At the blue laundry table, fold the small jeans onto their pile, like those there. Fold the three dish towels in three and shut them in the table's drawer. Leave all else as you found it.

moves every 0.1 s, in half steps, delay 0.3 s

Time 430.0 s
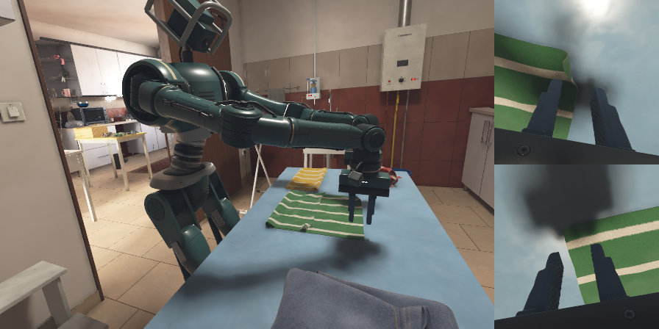C515 R566584396497600501408497539030e495515387 L590584454497600501592503461031e546520511

R502530499 L496528502
R500520500 L496520502
R502510499
hold
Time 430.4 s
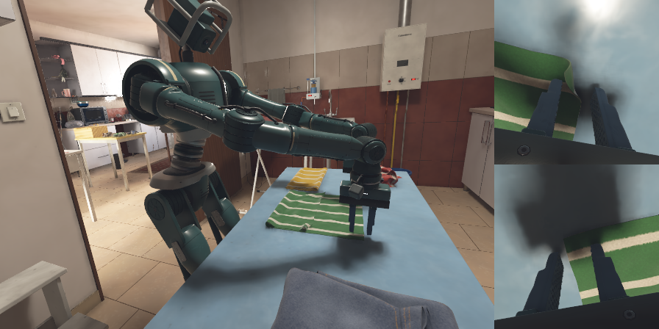C515 R567592396497600502408496539030e496519391 L589592454496600502592504461031e545523510

hold
R500502500500498500500
R500504500 L502502499
R500504500500500500500 L500506500
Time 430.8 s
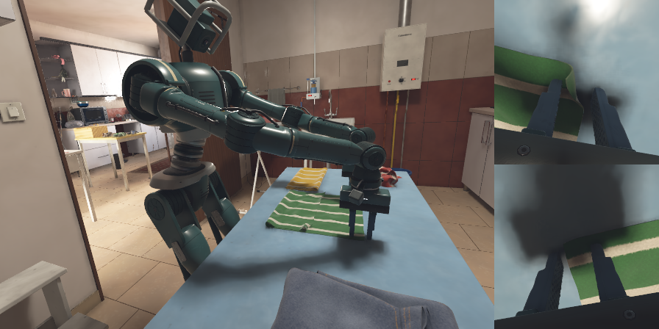C515 R567593396497600501408497539030e496519392 L589594454496600502592504461031e544523510

L500506500
L500506500
R500506500 L500506500
L500508500
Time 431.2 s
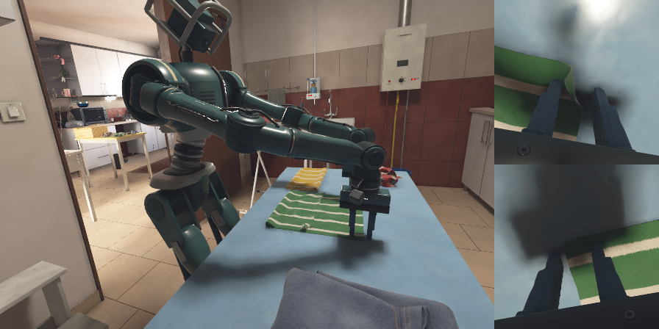C515 R567593396497600501408497539030e496519392 L589594454496600502592504461031e544524509

hold
hold
hold
hold
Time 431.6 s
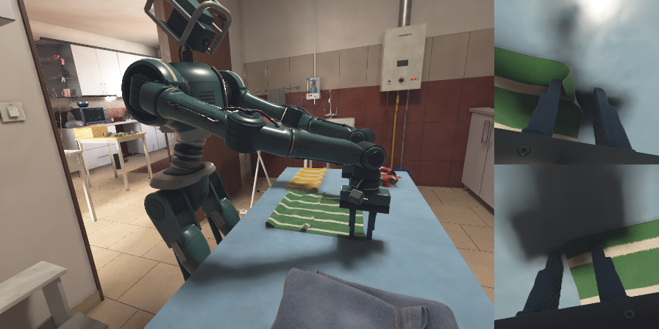C515 R567593396497600501408497539030e497519392 L589595454497600502592504461031e544524509

hold
R498506501500500500470 L498506501500500500469
R493506503 L493506503
R489506505 L489506505
R488506503 L489508505
R490506502 L491508504
R492506501 L493508505
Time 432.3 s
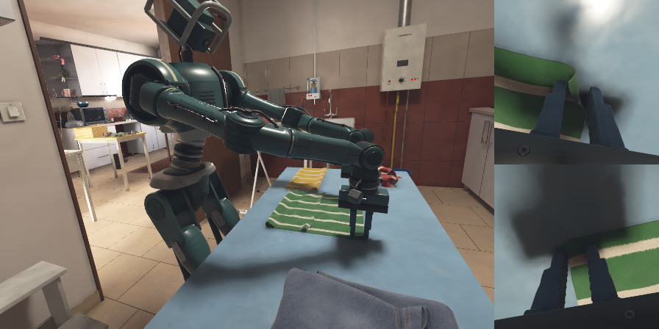C515 R566593396497600501408497539012e495519390 L587594455497600502592504461014e544525511

hold
L498510505
R496508500
hold
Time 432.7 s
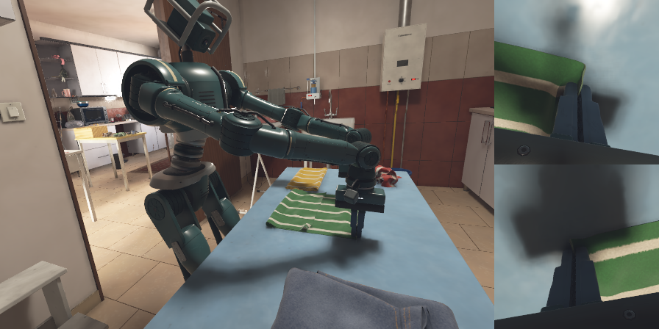C515 R565593397497600501408497539002e494519388 L586594455497600501592503461002e545525513

L498508505
hold
hold
R497506499
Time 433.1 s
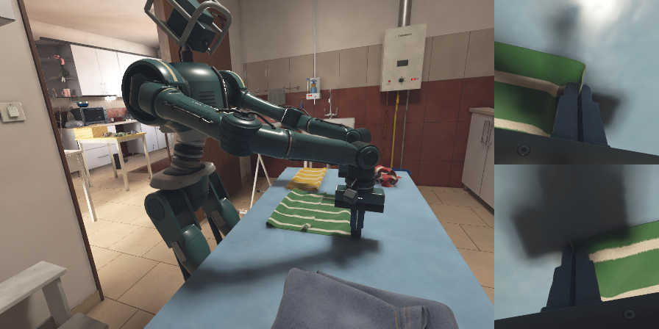C515 R564593397498600501408497539002e494519388 L586594455497600501592503461002e545525513

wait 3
R496500500500500500500 L499502503
R492490501499500498500 L497492503499500498500
R490478502498500496500 L493480505498500496500
R489466505497500493500 L492468507498500494500
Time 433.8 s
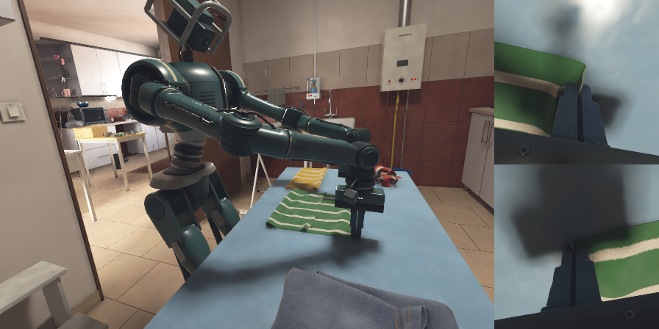C515 R564593397498600501408497539002e494519387 L586594455497600501592503461002e545525514

R487460505496502491500 L490462506497500493500
R483460505496502491500 L487460505496500491500
R477460507496500491500 L484462509496500491500
R474462511496500491500 L480466510496500491500
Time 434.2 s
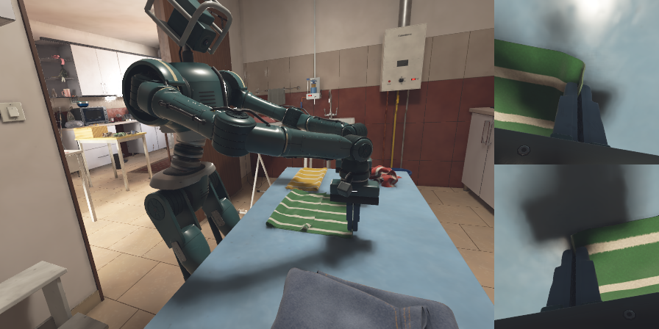C515 R562587398503600499408503539002e489517380 L584587456502600499592498461002e546525520

R470462512496500491500 L477468512496500491500
R467464514495500493500 L473468513496500491500
R465468514497500493500 L469470515496498491500
R463472515496500491500 L466474516496498491500e502494536
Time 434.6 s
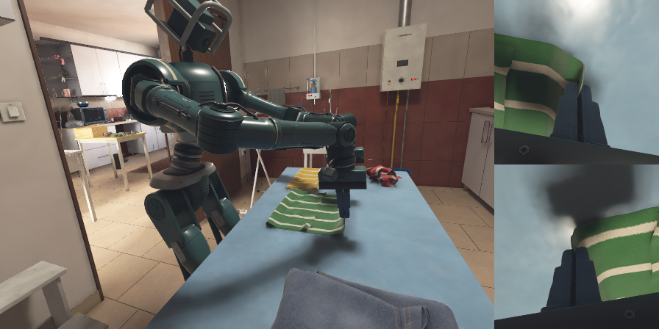C515 R556578400510599496409511539002e483514371 L580579458509599496591490461002e547524529

R463480515496500491500 L465482514496500491500
R461488516496500491500 L465490514498502490500
R461496516496500491500 L464498517498500490500
R459502517495500489500 L464502517496500491500
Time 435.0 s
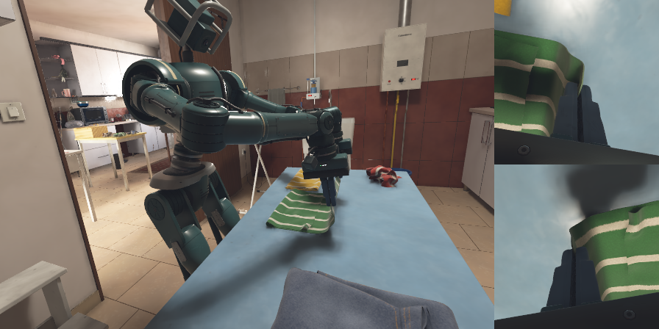C515 R548572404517598493410519539002e477512366 L573573462517598492591481462002e547524538

R456506518494500490500 L462504518496500491500
R455506516494500491500 L461506516495500489500
R457506516496500491500 L462508518495500489500
R457508517495500489500 L462508518495500489500
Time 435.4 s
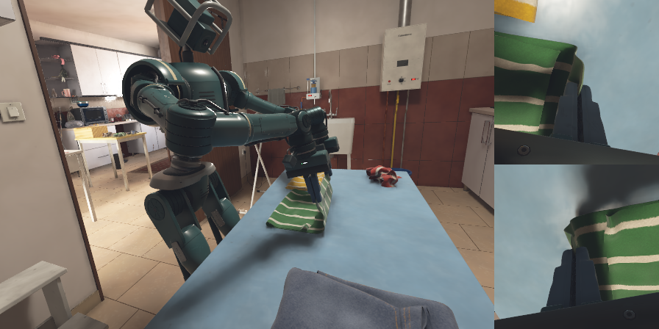C515 R539572408525596489411527538002e472513362 L565573465524597490589474462002e545526544

R457512517495500489500 L462508518496500491500
R461512516496500491500 L464510517496500491500
R462516513497500493500 L465516514497500493500
R462518513496500495500 L467520514498500494500e477528514
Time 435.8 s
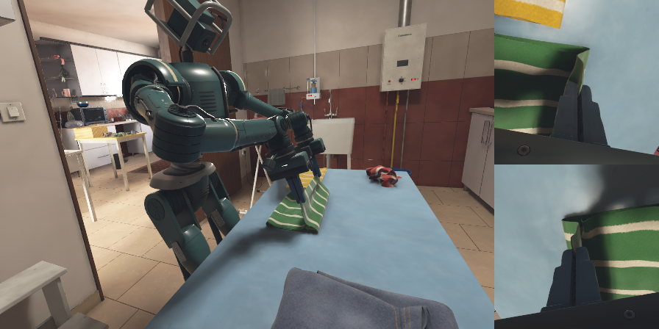C515 R530573412533593486414536537002e467515360 L556574469532594486586465463002e543529550

R465524514496502495500 L469524515500500494500e467540515
R467528514498502494500 L469528515500500494500e463542515
R467534514498500494500 L469532513498500494500e461540516
R469536513498500494500 L470534512498500494500e459540517
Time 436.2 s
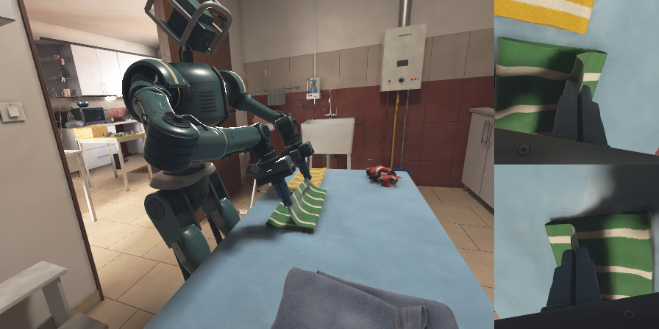C515 R522578415537591484416541536002e464519360 L549578472537592484584460464002e537534554

R472534511498500494500 L473534513498500494500e459538517
R476532510 L478530509498500494500e460532514
R481526508497500497500 L483524507e467524509
R489518505 L489518505499500498500e476518505
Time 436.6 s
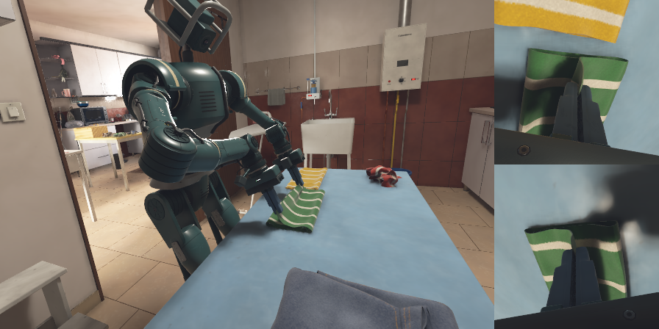C515 R516585418541589483418545536002e461524361 L542585475540590483583456465002e529543558

L494510502
hold
R499500498
hold
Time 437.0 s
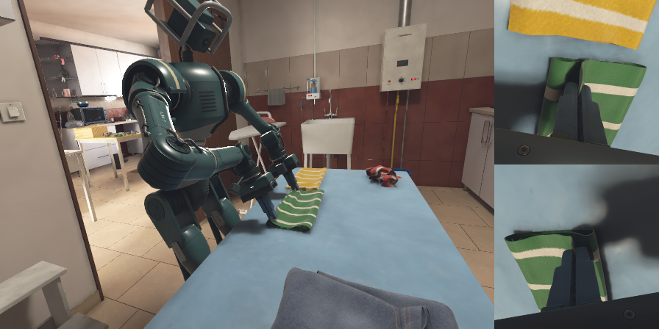C515 R513589419542589481419546535002e460527362 L540589476542589482582454465002e524547560

hold
R500500500
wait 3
R498496501500500500529 L498496501502498499529
R494492502503500501500 L494492502e490510497
R491494504504498505500 L490492502502500504500e486512497
R489498505505498511500 L486498503504500509500e488510496
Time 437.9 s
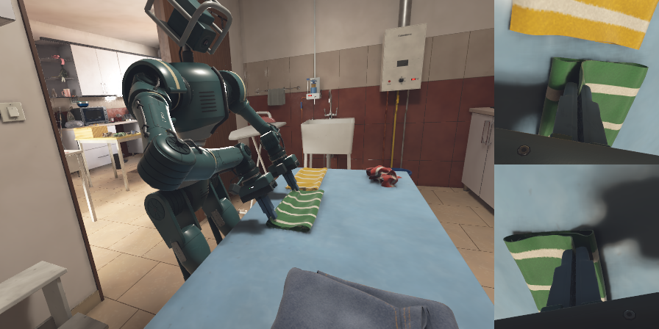C515 R513589419542589481418546535004e460527362 L540589476542589482582454465002e524547559

R487500505506500515500 L487502505506500515500e495506493
R487502505506500515500 L488502507507500517500
R485502506507500517500 L485502506507500517500
R485502506507500517500 L485502506507500517500
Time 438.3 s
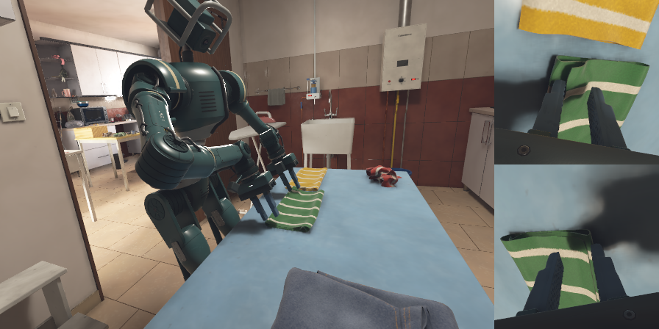C515 R511588420537591484416541536031e460525361 L538588477538591485584459464031e521549558

R485504506507500517500 L485502506507500517500
R485504506507500517500 L485502506507500517500
R485502506507500517500 L483504507507500517500
R481502508506500515500 L481502508506500515500
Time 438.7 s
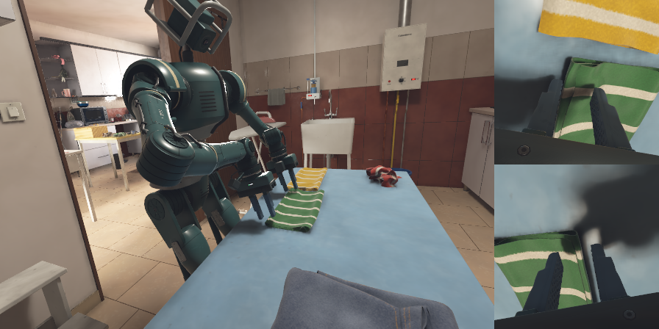C515 R507589421526596489412528537031e460524361 L535589479526596490588472463031e522549557

R474500511506500515500 L474498511506500515500
R469496513506500515500 L469496513506500515500
R476492510505498511500 L474492511506504510500
R486490503500494506500 L486490508504508505500e509494501
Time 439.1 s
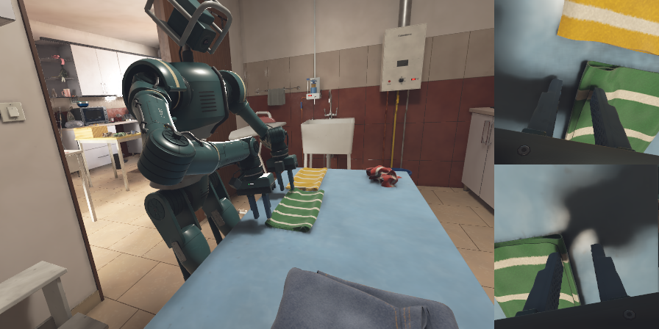C515 R504589423514599494409516539031e460524361 L531589480514599494591484461031e522550556

R495486498499488503500 L498488505503510501500e517486504
R497484493498486501500 L502486506499512498500e518482508
R495482489497486499500 L503482507499512498500e515482511
R497480486498486496500 L506480510501512497500
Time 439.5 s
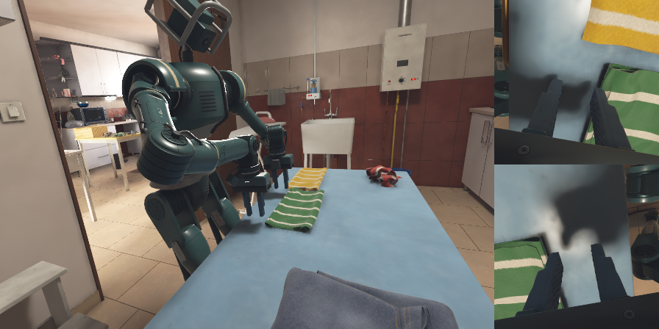C515 R499587425508600497407508536031e461523360 L526587482508600498590492458031e523549556

R497478482498488496500 L507478512501514497500
R495478478497488499500 L508476514501514497500
R496474474497486499500 L511474517501514497500
R495472472497486499500 L512472519498514496500
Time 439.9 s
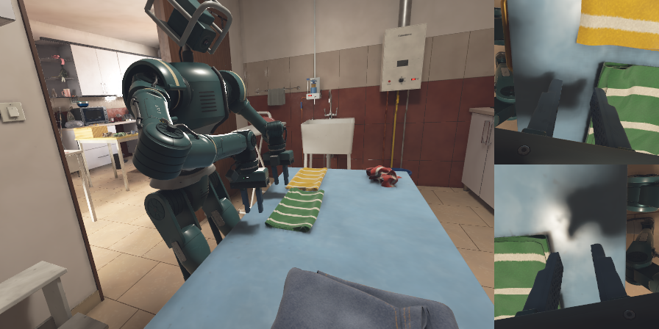C515 R498583422509599496404510526031e458519358 L527583484510599497585490449031e526545558

R496470469497486497500 L512470519498514496500
R495468467497486499500 L513468521501512497500
R497468467497488499500 L513468521501510497500
R498472468499490498500 L512472519501510497500
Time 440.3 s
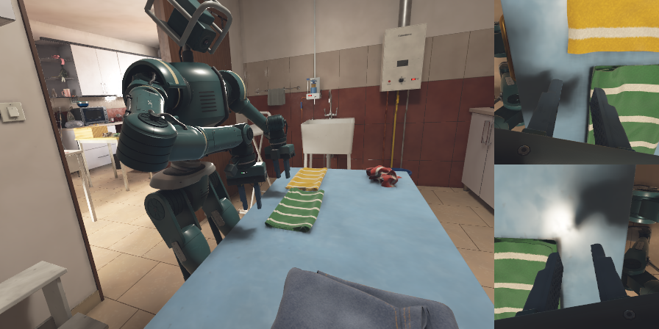C515 R497577416511599495402512515031e453513354 L529577488512599495579488440031e528541563

R499478477499492498500 L511478515500508500500
R500486483 L508484510500506500500
R501492491 L505492507
hold
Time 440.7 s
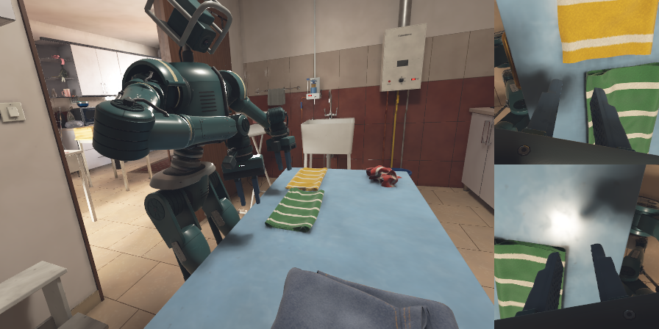C515 R496571409513599495401513507031e446508351 L532571492513599495574487434031e530537566

hold
R500502500500498500500
hold
hold
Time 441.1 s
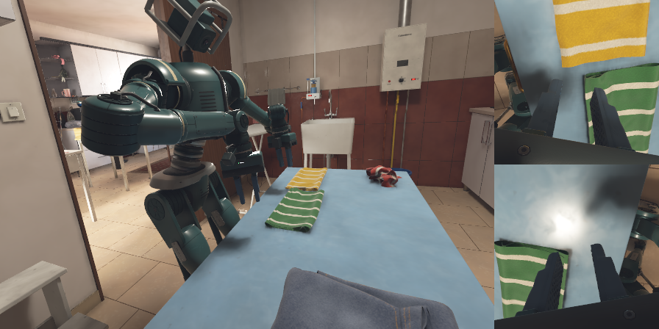C515 R496569408513599495401513506031e445507351 L533569493513599495572486432031e530536567

L512500502501504497513
L524498505500510496500
L536498509500514496500
L548498511501518493500
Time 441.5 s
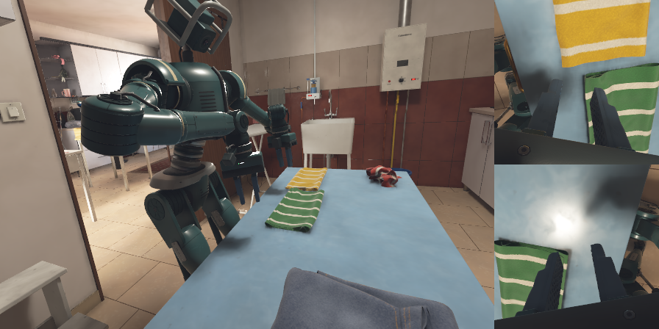C515 R496569408513599495401513505031e445507350 L533569493514599495572486432031e530535567

L559498513503524490500
L566498514502528488500
L568496513502528488500
L568498513502528488500
